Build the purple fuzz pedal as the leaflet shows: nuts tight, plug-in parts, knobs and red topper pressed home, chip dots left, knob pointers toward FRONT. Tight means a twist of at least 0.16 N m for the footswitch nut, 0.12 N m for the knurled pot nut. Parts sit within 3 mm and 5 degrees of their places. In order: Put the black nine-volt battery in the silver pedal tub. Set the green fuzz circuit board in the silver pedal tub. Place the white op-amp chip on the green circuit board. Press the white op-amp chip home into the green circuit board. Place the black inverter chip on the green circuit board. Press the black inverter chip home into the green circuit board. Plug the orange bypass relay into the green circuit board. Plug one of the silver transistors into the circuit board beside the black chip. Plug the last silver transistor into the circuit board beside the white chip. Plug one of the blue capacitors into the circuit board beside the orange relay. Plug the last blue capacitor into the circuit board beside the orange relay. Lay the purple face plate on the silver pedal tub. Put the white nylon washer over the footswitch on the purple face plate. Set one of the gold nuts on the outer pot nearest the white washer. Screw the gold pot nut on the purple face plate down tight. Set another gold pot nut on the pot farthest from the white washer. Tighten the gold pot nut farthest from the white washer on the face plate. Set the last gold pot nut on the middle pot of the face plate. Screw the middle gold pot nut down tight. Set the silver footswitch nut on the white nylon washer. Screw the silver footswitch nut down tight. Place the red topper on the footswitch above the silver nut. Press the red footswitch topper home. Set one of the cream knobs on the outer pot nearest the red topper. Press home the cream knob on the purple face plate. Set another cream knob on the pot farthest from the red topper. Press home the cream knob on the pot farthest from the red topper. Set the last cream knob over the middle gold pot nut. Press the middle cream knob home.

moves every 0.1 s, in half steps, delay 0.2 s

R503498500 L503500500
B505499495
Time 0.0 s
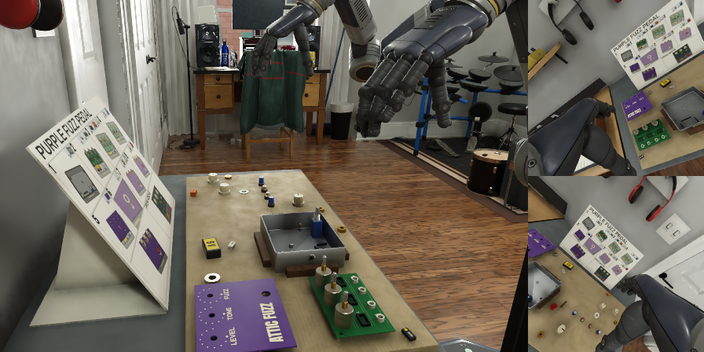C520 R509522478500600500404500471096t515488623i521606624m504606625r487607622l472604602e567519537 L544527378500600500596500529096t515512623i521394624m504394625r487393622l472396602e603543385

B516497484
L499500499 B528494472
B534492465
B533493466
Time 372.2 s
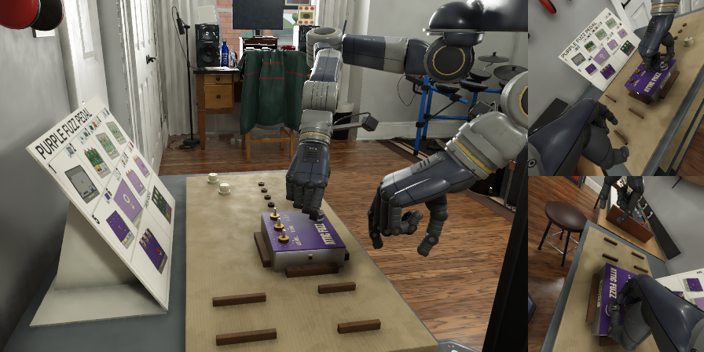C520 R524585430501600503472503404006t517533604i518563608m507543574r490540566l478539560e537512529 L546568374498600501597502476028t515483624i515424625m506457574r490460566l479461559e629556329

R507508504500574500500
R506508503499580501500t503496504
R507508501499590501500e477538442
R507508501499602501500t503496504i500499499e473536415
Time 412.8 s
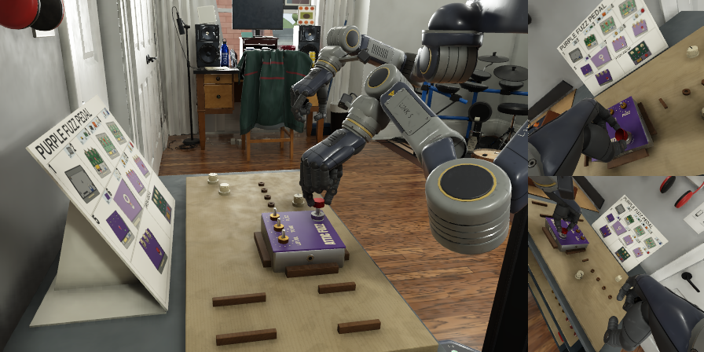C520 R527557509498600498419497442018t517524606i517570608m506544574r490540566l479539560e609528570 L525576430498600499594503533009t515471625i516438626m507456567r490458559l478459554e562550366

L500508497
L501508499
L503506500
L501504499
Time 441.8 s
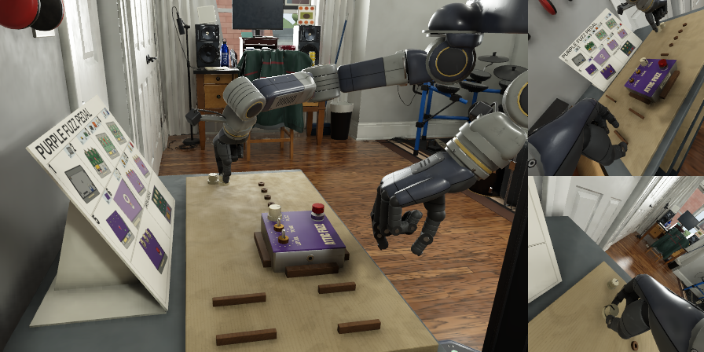C520 R475584486499600502465498594008t515530624i516562625m507544563r490542557l478541551e535533519 L546568374497600500597503476017t515475624i515431626m506457574r490460566l479461559e632544323

R523444447500438500500e505468528
R528460437500422500500e510476533
R531478431500416500500e512486533
R531490428500414500500e512496527
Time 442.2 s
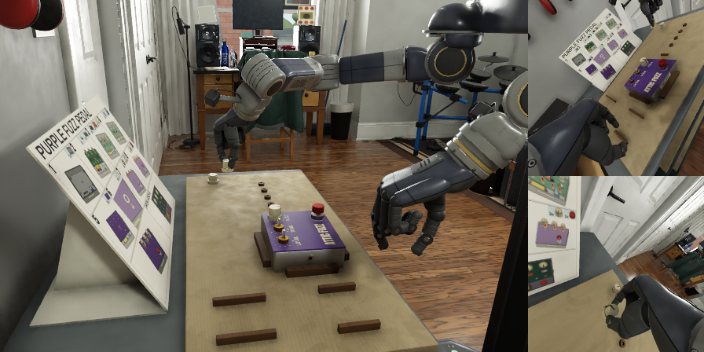C520 R478572477498600502435497576008t515530624i516562625m507544563r490542557l478541551e535527523 L546568374497600501597503476017t515475624i515431626m506457574r490460566l479461559e632544323

R531496428500414500500e514498528
R531500428499414499500e514504526
R532500427499414499500e512508521
R531500428497414500500e510506516
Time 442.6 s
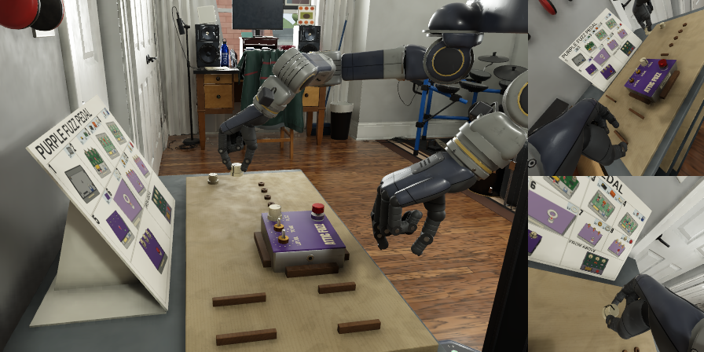C520 R485570461497600501402497520008t515530624i516562625m507544563r490542557l478541551e538525529 L546568374497600500597503475017t515475624i515431626m506457574r490460566l479461559e632544323

R531500428497414500500e507508510
R531498428499414499500e500510497
R531498428499414499500e494506489
R529500427499412499500
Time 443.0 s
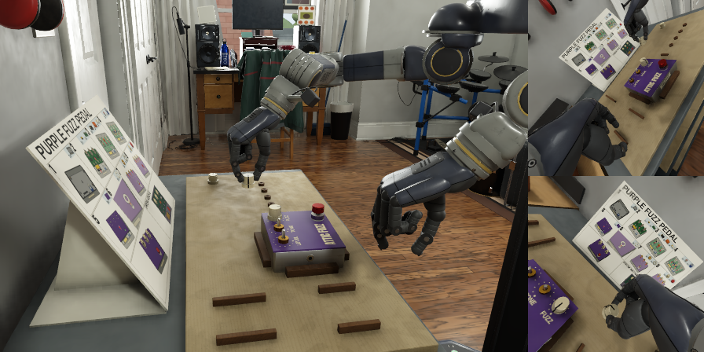C520 R492570445498600500411498455008t515530624i516562625m507544563r490542557l478541551e540526533 L546568374497600500597503476017t515475624i515431626m506457574r490460566l479461559e632544323

R529500427497412500500
R529500427497414500500
R531500428500414500500
R531500428500412500500
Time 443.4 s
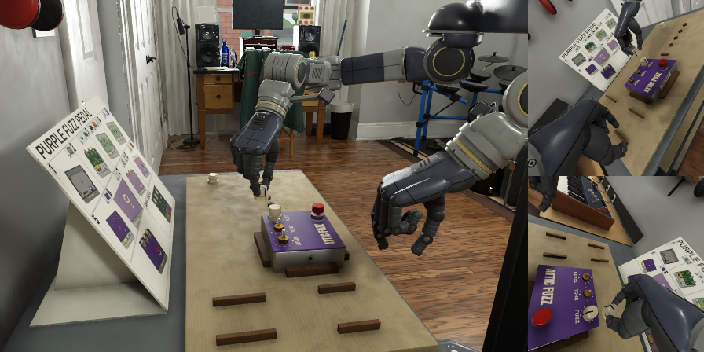C520 R498570429499600498457498410008t515530624i516562625m507544563r490542557l478541551e538528527 L546568374497600500597503476017t515475624i515431626m506457574r490460566l479461559e632544323

R529500430499414501500e474504399
R528502437499424501500e481494404
R523504449499438501500
R516512468500458500500
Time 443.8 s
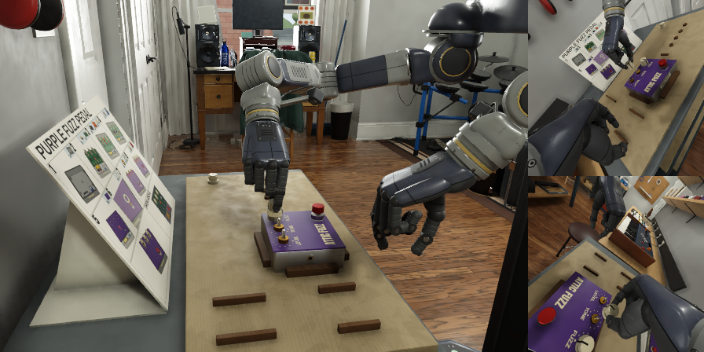C520 R505571413501600498520498402008t515530624i516562625m507544563r490542557l478541551e532531509 L546568374497600500597503476017t515475624i515431626m506457574r490460566l479461559e632544323

R510518485500476500500
R504514496t502512497i501489497m500501499r500501499l500501499
hold
hold
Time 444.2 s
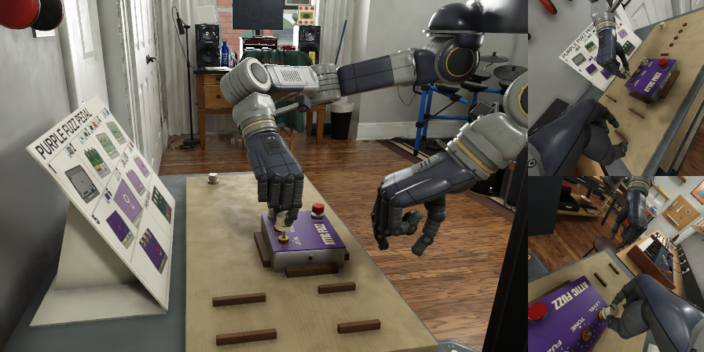C520 R508574406501600499546498411008t515530624i516562625m507545563r490542557l478541551e531531494 L546568374497600501597503476017t515475624i515431626m506457574r490460566l479461559e632544323

hold
hold
hold
R501500504
hold
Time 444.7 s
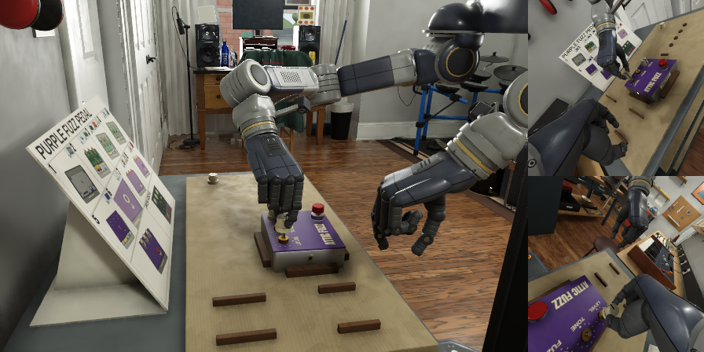C520 R508574406501600498546498411008t516531624i515562625m507545562r490543556l478542551e531531494 L546568374497600501597503476017t515475624i515431626m506457574r490460566l479461559e632544323

R501498504
hold
hold
hold
R501504504500494500500
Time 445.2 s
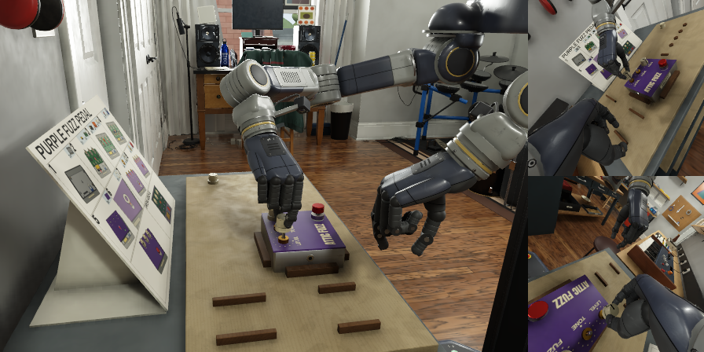C520 R507574406501600498546498411008t516531624i515562625m507545562r490543556l478542551e531531494 L546568374497600501597503476017t515475624i515431626m506457574r490460566l479461559e632544323

R503510506499488499500
R504516504
R503518503499496501500
R500516503
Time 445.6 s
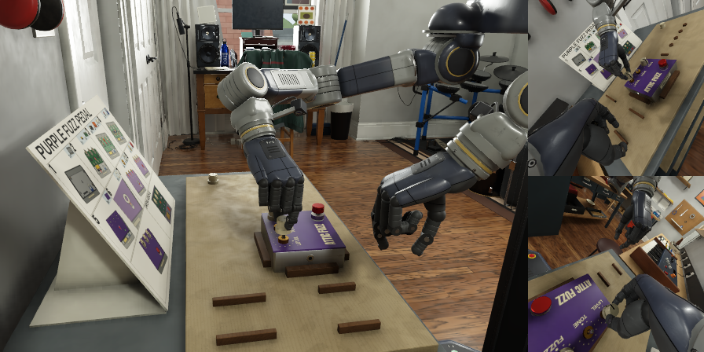C520 R508576407502600498550497414008t516531624i515562625m507545562r490543556l478542551e531532493 L546568374497600501597503476017t515475624i515431626m506457574r490460566l479461559e632544323

R500512503t500511496i502488496
R501508501
R501504501
hold
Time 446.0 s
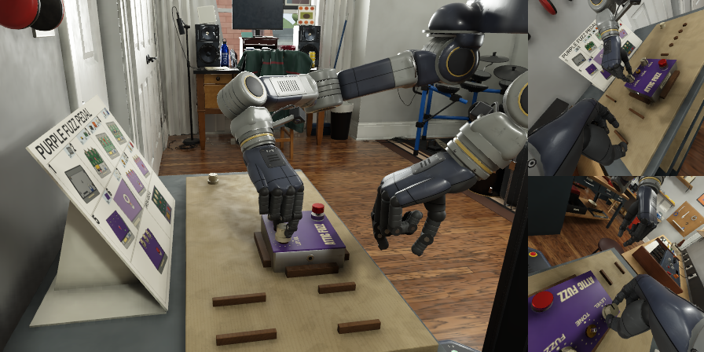C520 R508579407501600498551497414008t516531624i516562625m507545562r490543556l478542551e532534493 L546568374497600501597503476017t515475624i515431626m506457574r490460566l479461559e632544323

hold
Rt500509498i501491498
Rt500503499i500497499
Rt500499500i500501500
Rt500498500i500502500
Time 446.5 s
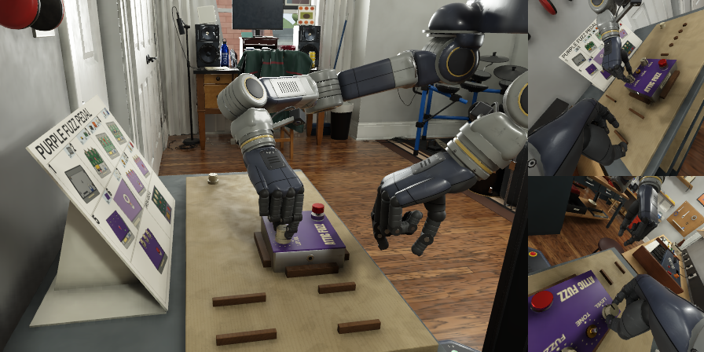C520 R508580407501600498551497414008t516531624i516563626m507545562r490543556l478542551e532534493 L546568374497600501597503476017t515475624i515431626m506457574r490460566l479461559e632544323

Rt500497500i500503500
Rt500497500
Rt500498500i500502500m500500501r500500501l500499501
Ri500502500m500499505r500498504l500498503
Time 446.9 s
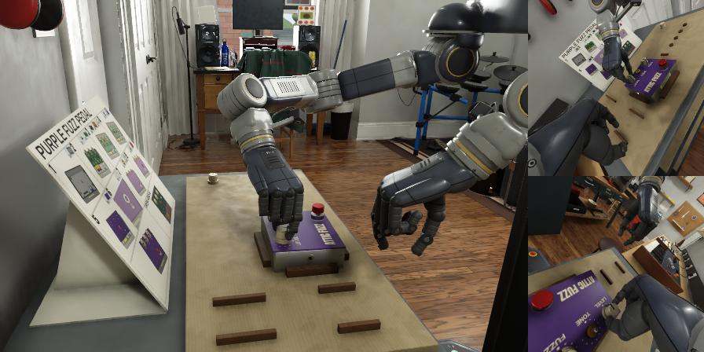C520 R507580407501600498551497414013t516528624i515566625m507545562r490543556l478542551e532534493 L546568374497600501597503476017t515475624i515431626m506457574r490460566l479461559e632544323

Rt500499501m500498507r500499503
Rm500498508r500498506l501498505
R503496503m500500506r500500504l501500504
R503492503m500500504r500500504l501500502
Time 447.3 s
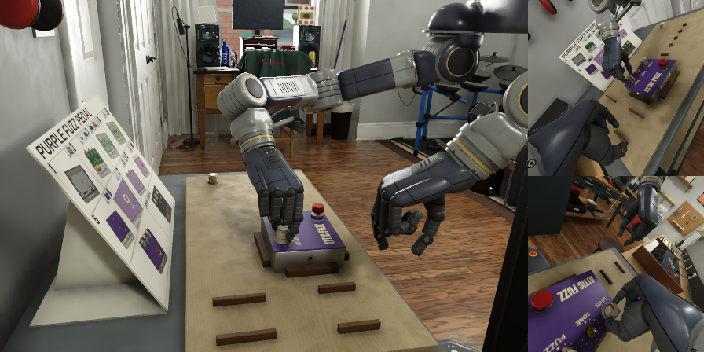C520 R507580407501600498551497414015t515526624i515568625m507544568r490541559l478540553e532534493 L546568374497600501597503476017t515475624i515431626m506457574r490460566l479461559e632544323

R500486503r500500502l500500502
R501482501r500500502
R503480503503502500500r500500502l500500502
R501482507510510502500e494478500
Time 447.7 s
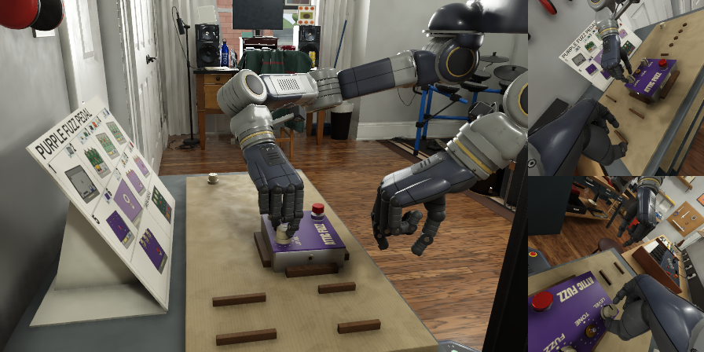C520 R507578407501600498551497414015t515526625i515568626m507543573r490541564l478540557e532534493 L546568374497600501597503476017t515475624i515431626m506457574r490460566l479461559e632544323

R498482513516518502500r500499501l501500501e493470504
R498482516520522503500
R497484514520522503500
R498486513521522502500
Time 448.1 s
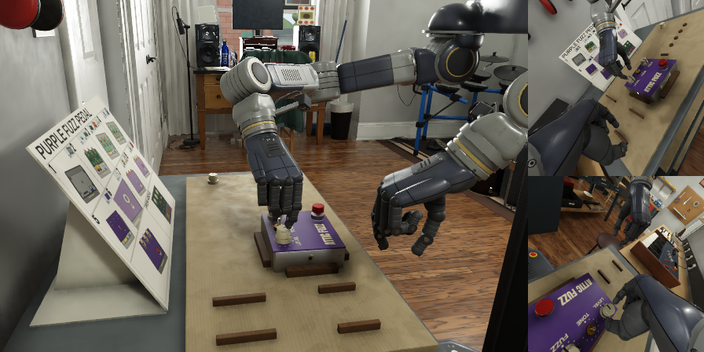C520 R507574409500600506543506410015t515526625i515568626m507543573r490540566l478539559e531529493 L546568374497600501597503476017t515475624i515431626m506457574r490460566l479461559e632544323

R500488511520520503500
R500492508513512502500
hold
hold
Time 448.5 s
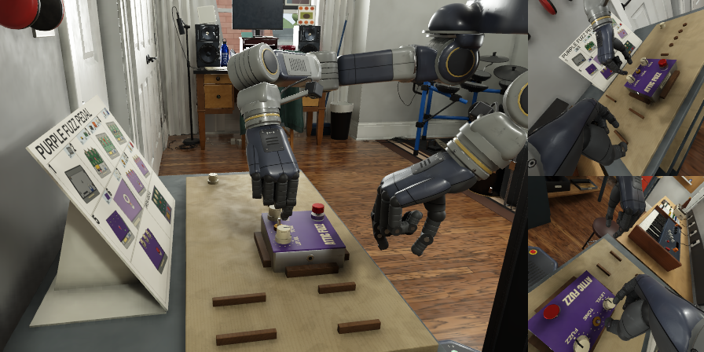C520 R506571411500598521528520406015t515526625i515568626m507543573r490540566l479539559e530523493 L546568374497600501597503476017t515475624i515431626m506457574r490460566l479461559e632544323

hold
R503504503
R504510501
R503512503
R501512501
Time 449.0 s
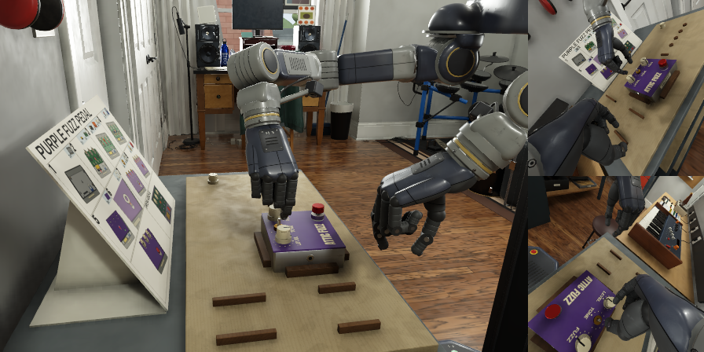C520 R506571412501598522528521406015t515526625i515568626m507543573r490540566l479539559e530523492 L546568374497600501597503476017t515475624i515431626m506457574r490460566l479461559e632544323

R501510501
R501506501
R503504503
R503506503
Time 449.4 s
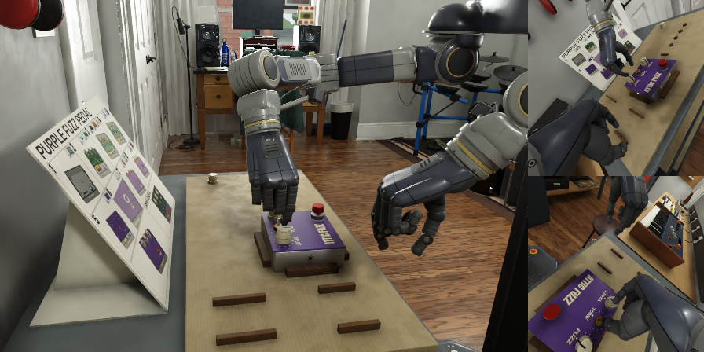C520 R506574412501598522528521406015t515526625i515568626m507543573r490540566l479539559e530525492 L546568374497600501597503476017t515475624i515431626m506457574r490460566l479461559e632544323

R500508503
R500512503i499501500
R501516504
R500518506i499503501
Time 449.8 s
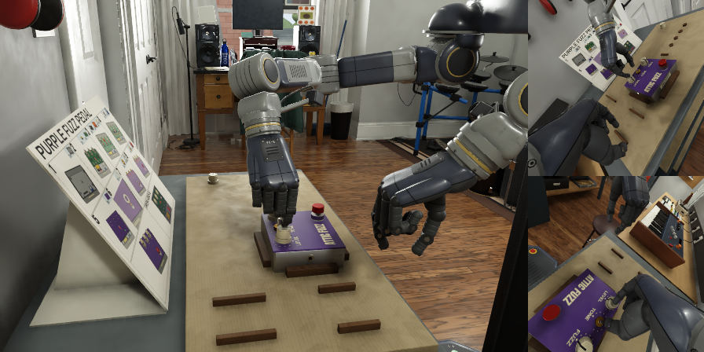C520 R507575411501598522528520406014t515526625i516567625m507543573r490540566l479539559e530525492 L546568374497600501597503476017t515475624i515431626m506457574r490460566l479461559e632544323

R499522507i499505502m499500501
R500526508i499506502
R498530510i499508502
R497534511i498510502
